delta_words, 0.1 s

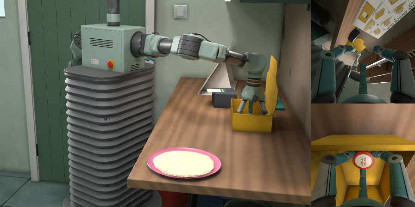R 408 520 1584, 0 100 0, -78 0 62, 45, tips 0 -31 146, 27 15 146, -27 15 146. L -30 412 2294, 86 14 -48, 50 -35 79, 58, tips 0 37 146, 32 -19 146, -32 -19 147. Base. Camera 558, 0 28 96, 100 -2 0

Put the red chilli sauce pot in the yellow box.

R down 7 near 1 tipaway 0 close 15t500504499i495495498m505497498 L right 0 open 1t500500500i501500500m500500500 B500500500
